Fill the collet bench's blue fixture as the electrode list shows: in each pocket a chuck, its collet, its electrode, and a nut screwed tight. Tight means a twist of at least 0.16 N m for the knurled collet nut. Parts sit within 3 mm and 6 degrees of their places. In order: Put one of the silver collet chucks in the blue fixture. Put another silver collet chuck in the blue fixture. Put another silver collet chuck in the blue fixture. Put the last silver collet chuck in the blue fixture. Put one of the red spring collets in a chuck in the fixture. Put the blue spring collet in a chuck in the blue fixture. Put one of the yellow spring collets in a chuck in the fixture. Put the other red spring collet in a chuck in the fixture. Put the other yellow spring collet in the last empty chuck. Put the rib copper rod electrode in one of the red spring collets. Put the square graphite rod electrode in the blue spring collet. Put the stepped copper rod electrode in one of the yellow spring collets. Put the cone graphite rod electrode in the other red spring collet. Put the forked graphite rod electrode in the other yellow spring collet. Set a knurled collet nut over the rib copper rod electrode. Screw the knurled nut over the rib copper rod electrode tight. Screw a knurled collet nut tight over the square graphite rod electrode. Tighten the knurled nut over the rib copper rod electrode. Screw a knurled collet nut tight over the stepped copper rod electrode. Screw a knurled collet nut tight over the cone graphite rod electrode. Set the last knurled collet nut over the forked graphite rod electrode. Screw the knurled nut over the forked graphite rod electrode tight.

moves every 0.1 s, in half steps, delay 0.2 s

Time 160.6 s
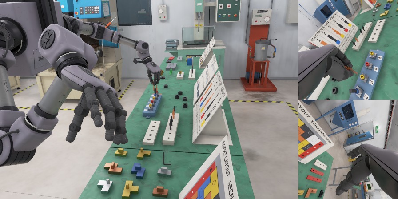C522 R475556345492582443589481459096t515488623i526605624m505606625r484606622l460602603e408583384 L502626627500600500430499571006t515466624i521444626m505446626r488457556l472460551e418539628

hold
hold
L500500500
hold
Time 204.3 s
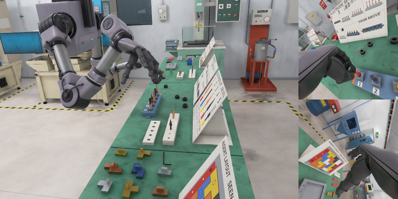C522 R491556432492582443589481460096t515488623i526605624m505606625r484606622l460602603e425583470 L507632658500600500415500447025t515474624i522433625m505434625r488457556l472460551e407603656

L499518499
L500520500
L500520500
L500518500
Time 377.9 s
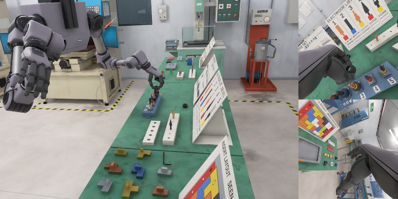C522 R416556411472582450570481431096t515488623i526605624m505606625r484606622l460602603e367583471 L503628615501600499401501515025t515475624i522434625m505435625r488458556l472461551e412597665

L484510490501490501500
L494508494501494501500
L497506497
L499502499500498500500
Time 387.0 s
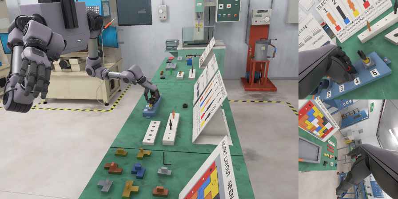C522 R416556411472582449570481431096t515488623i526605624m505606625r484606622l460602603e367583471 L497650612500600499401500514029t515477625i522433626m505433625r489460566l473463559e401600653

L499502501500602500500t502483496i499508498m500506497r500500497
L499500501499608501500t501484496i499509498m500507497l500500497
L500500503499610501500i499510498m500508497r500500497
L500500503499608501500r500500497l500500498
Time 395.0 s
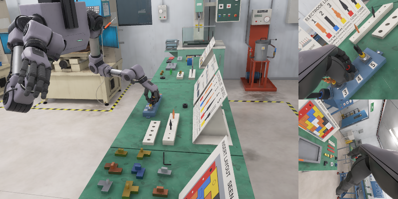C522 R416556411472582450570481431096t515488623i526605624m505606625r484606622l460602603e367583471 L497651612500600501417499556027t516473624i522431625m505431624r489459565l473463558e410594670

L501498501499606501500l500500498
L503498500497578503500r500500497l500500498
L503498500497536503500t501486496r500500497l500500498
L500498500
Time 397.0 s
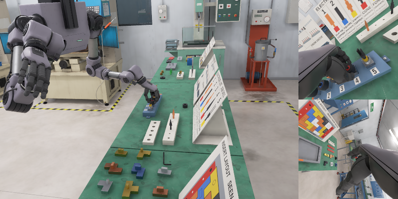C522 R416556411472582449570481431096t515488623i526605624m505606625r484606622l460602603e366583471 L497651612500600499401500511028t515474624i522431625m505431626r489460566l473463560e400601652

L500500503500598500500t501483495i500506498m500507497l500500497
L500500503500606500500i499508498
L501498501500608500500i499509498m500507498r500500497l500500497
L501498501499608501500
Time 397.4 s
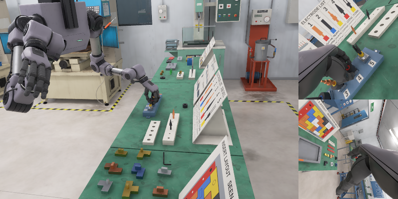C522 R416556411472582450570481431096t515488623i526605624m505606625r484606622l460602603e367583471 L497651613500600501423499563026t516472624i522431625m505432625r489460563l473463558e413592672

L501498501497598503500t500490498i500506499m500505499
L500498500499558501500t500497500i500502500m500501500r500500501l500500501
L500498500499508501500t500501500i500499500m500499500r500500502l500500502
L497500500499454501500
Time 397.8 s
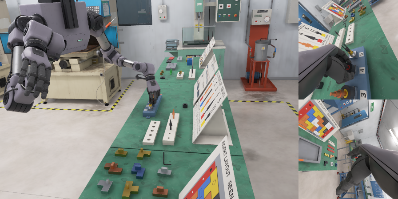C522 R416556411472582450570481431096t515488623i526605624m505606625r484606622l460602603e367583471 L498651613500600501484499599026t516472624i522431625m505433625r489460561l473463555e430585680

L500500500500414500500t500500499i500499499m500499499
L497502497500398500500t500501500i500499500m500499500
L497500497499394499500i500498500m500498500
L499500499500396497500t500501500
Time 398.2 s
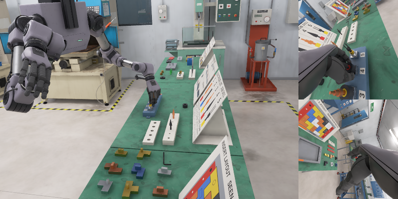C522 R416556411472582450570481431096t515488623i526605624m505606625r484606622l460602603e366583471 L498651613499600501446499584029t515474624i523429625m505430625r489460563l473463557e417590676

L499500499501400499500i500501500m500501500r500500503l500500502
L499500496501416499500t500496500i500504500m500504500
L500500497501446499500t500497500l500500502
L501500501503492500500i500504500m500499500
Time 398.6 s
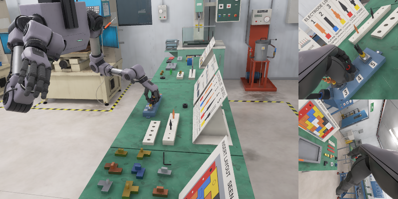C522 R416556411472582449570481431096t515488623i526605624m505606625r484606622l460602603e366583471 L497651612499600499403500526031t515475624i523428625m505429625r489460564l473463558e401600655

L500500503503538500500i500501500m500502500
L500500503501576499500t501492498i500504499m500505498r500500498l500499498
L500500503500598500500t501485496i499507498m500508497r500500497l500500497
L501500501499604501500t501484496m500508497
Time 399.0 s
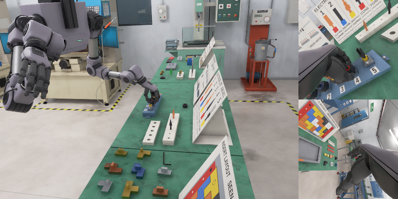C522 R416556411472582450570481431096t515488623i526605624m505606625r484606622l460602603e367583471 L497651612500600500405500531028t515474624i522431625m505430625r489460566l473463559e404598661

L501500501499606501500i499508499m500508498r500500497l500500498
L503500503499608501500m500508498r500500497l500500498
L501498501499596501500t500489497i500505499m500506498r500500498
L501498501499558501500t500497499i500502499m500502499r500500501l500500501
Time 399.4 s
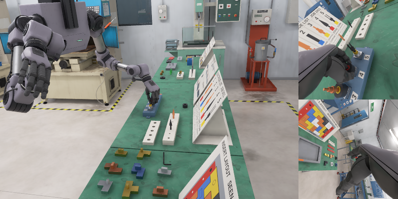C522 R416556411472582450570481431096t515488623i526605624m505606625r484606622l460602603e367583471 L497651613500600501454499589025t516472624i522432625m505432625r489460562l473462556e424587679

L500500500499508501500t500501500i500500499m500500499r500500502
L500500500499454501500i500499500m500499500
L500500500500416500500t500501500i500499500m500499500
L497500500500400500500t500501500i500499500m500499500
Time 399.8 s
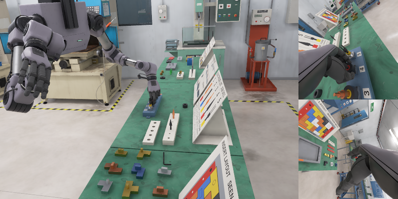C522 R416556411472582450570481431096t515488623i526605624m505606625r484606622l460602603e367583471 L498651613500600501479499598028t516473624i522431625m505431625r489460562l473462556e427585680

L497500497499394499500t500502500i500499500m500498500
L500500497500392497500
L499500496501398499500t499499500i500502500m500502500r500500504l500500503
L500500497501418499500t499496500i500505500m500504500
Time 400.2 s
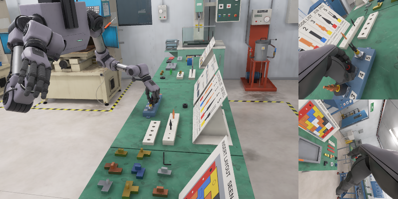C522 R416556411472582450570481431096t515488623i526605624m505606625r484606622l460602603e366583471 L497651613499600499418500558031t516475624i523429625m505429625r489460563l473462557e407596666

L501500499501438499500m500504500r500500503
L500500500503468500500t500500501i500502500m500499500
Lt501495499i500502499m500502499r500500499l500500499
L499500501503498500500t502488497i500505499m500506498r500500497l500500497
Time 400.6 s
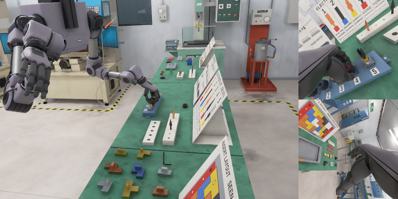C522 R416556411472582449570481431096t515488623i526605624m505606625r484606622l460602603e366583471 L497651612500600499400500507028t515474624i522432626m505431625r489460566l473462560e399602649

Lt502483495i499507498m500509497
Lt501485495i499508498r500500497
Lt501485496i499509498m500510497r500500497l500500498
Ll500500498
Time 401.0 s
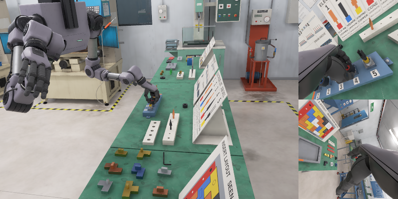C522 R416556411472582450570481431096t515488623i526605624m505606625r484606622l460602603e367583471 L497651612500600500400500505025t515471624i522432625m505431625r489460564l473462557e399602648

L500500503r500500497l500500498
Lr500500497l500500498
hold
Lr500499497l500499498
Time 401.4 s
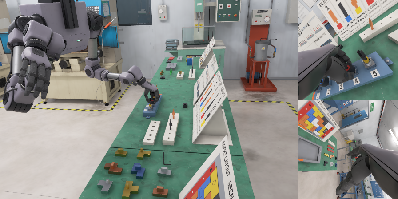C522 R416556411472582450570481431096t515488623i526605624m505606625r484606622l460602603e367583471 L497651612500600500400500506025t515472624i522432625m505432625r489460560l473462555e399602649

hold
hold
L500500503500514500500r500499499l500499498
L500500503500538500500
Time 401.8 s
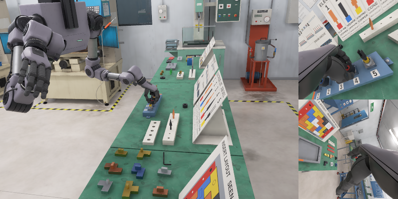C522 R416556411472582450570481431096t515488623i526605624m505606625r484606622l460602603e367583471 L497651612500600500400500506025t515472624i522432625m505432625r488459557l473461553e399602649

L501500504500564500500
L500500503500588500500
L501500504500602500500
L501500504499606501500
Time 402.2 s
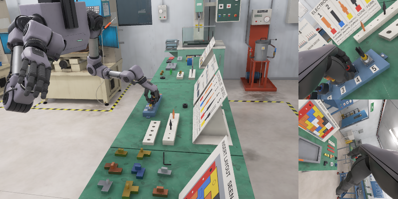C522 R416556411472582450570481431096t515488623i526605624m505606625r484606622l460602603e367583471 L497651612500600501408500539025t516472624i522433625m505432625r488458556l472461551e406597664

L501500504499608501500
L501500504499608501500m500507498r500499499l500499500
L501500504499580501500t500493498i500504499m500504499r500499500
L501500501499536501500t500501500i500501500m500501500r500501500l500501500
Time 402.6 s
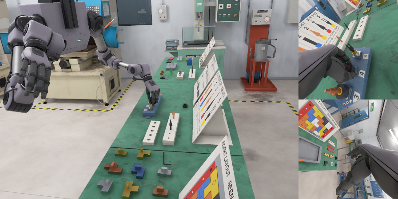C522 R416556411472582450570481431096t515488623i526605624m505606625r484606622l460602603e367583471 L497651613500600501462499593025t516472624i522432625m505432625r488458556l472461551e427586680

L499500501499482501500i500499500m500500499r500501501l500501500
L499502501499432501500t500501500m500499500
L499502501500402500500t500501500i500499500
L499500499500396500500t500502500i500499500m500499500
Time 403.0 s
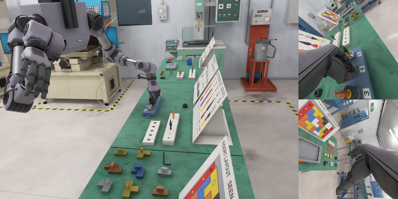C522 R416556411472582450570481431096t515488623i526605624m505606625r484606622l460602603e367583471 L498651613500600500472500596028t516474624i522431626m505431625r488458556l472461551e425586680

L500498497500394497500t500503500i500498500m500497500
L499500499501394499500t498500500i500501500m500499500r500501502l500500502
L497500497501408499500t499496500r500502510l500502509
L500500497501426499500i500502500
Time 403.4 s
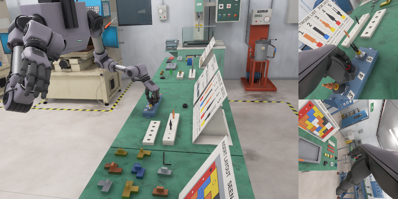C522 R416556411472582450570481431096t515488623i526605624m505606625r484606622l460602603e366583471 L497651613499600499414500550033t516476624i523428626m505428625r488458557l472461551e405597663

L501500499501468499500t500496500
L501498501501516499500t500501500i500502500
L501500504501560499500t500494499i500505499m500503499r500499499l500499499
L503500503501588499500t500490497i499507498m500506498r500500497l500500497
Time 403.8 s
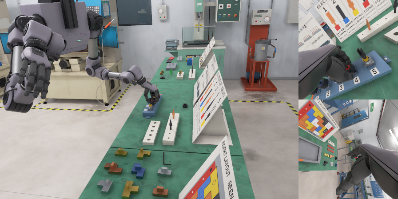C522 R416556411472582449570481431096t515488623i526605624m505606625r484606622l460602603e367583471 L497651612499600499401500514029t515473624i523429626m505428625r489460566l473463560e401600654

L501500501500602500500t501485496i499508498m500507498
L501498501500608500500t501485496i499509498r500500497l500500497
L501498501499606501500t501484496m500505499r500500497
L501498501499608501500t501485496i499510498l500500498
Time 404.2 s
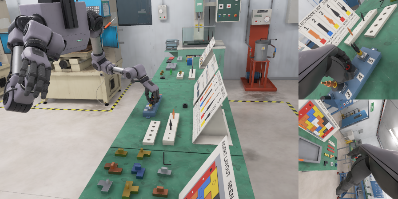C522 R416556411472582450570481431096t515488623i526605624m505606625r484606622l460602603e367583471 L497651613500600501430499571025t515471624i523430625m505432624r489460564l473463557e416590675

L500498500499580501500t501493498i500505499m500503499r500500499l500500499
Lt500501500i500501500m500500499r500500502l500500501
L499498499499480501500t500501500i500499500
L499500499499432501500t500501500m500499500
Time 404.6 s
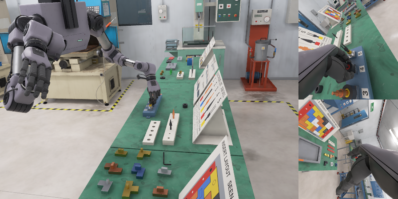C522 R416556411472582450570481431096t515488623i526605624m505606625r484606622l460602603e367583471 L498651613501600501486499599026t515471624i523430626m505431625r489460561l473462555e430585680

L497500500499404501500i500499500m500499501
L497500497500396500500t501501500i500498500m500498501
L499500496501392499500t501502500i500498500m500497500
L500500497500392497500t500501500i500501499m500499500r500500502l500500502
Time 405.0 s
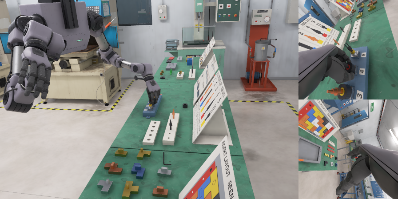C522 R416556411472582450570481431096t515488623i526605624m505606625r484606622l460602603e366583471 L497651613499600500440499580030t515473624i523428626m505430625r489460563l473462556e415591675

L500498497500406497500t500496500i499506499m500504500r500500503l500500503
L500498497501426499500m500504501
L501500499501468499500i500501500m500504500
L500500500501518499500t500501500i500498500m500505500
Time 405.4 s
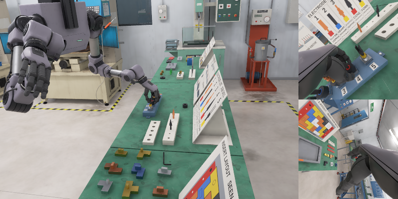C522 R416556411472582450570481431096t515488623i526605624m505606625r484606622l460602603e366583471 L497651612499600499402500519029t515473624i523430625m505430625r489460566l473462559e400601653

L500500503503560500500t501495499i500501500m500502499
L501500501501588499500t501489497i499506499m500504498r500500497l500500498
L501500501500604500500t501482495i499509498m500506497
L500500503499606501500t501482494m500507497r500500497l500500497
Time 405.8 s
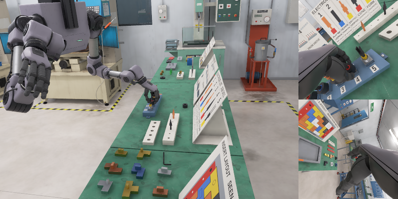C522 R416556411472582450570481431096t515488623i526605624m505606625r484606622l460602603e367583471 L497651613500600501408500539027t515473625i523429625m505433625r489460566l473462559e406597664

L501500501499606501500t501483495i499509498m500507498r500500497
L501500501499608501500r500500497l500500498
L500498500499578501500l500500498
L500498500497536503500r500500497l500500498
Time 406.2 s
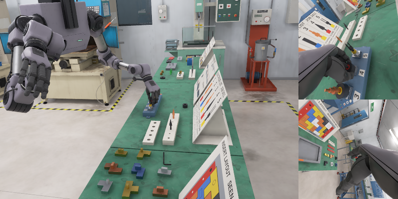C522 R416556411472582450570481431096t515488623i526605624m505606625r484606622l460602603e367583471 L497651613501600501463499593025t515471624i523430625m505432625r489460562l473462556e427586680

hold
Lt501487497i499508499m500507498r500499497l500499498
L499498499500500500500l500499498
Lt501491498i500505499m500504499l500500499
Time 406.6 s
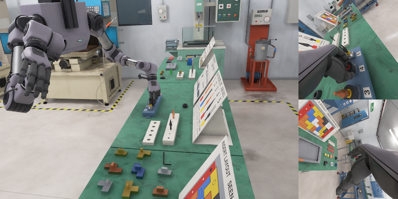C522 R416556411472582450570481431096t515488623i526605624m505606625r484606622l460602603e367583471 L498651613500600500488500599025t515471624i523430625m505432625r489460559l473462554e431585680

L499500501500498500500t500498499i500501499m500501499r500501501l500501501
L499500501500484500500t500500499i500499500m500499500
L497500500501446501500i500499500m500499500
L497500500501412501500t500501500i500499500m500499500
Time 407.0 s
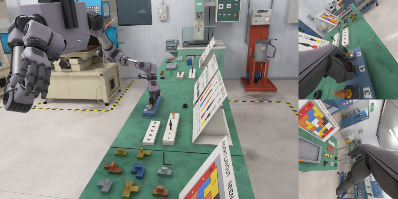C522 R416556411472582450570481431096t515488623i526605624m505606625r484606622l460602603e367583471 L498651613500600500486500599027t514472624i523429625m505432625r488460558l473462553e430585681

L497502497500398500500i500499500m500499500
L499500496500394497500t501503501i500497500m500497500
L500500497500392497500t501503500
L499500499501398499500t501498500i500503500m500503500r500500508l500500506
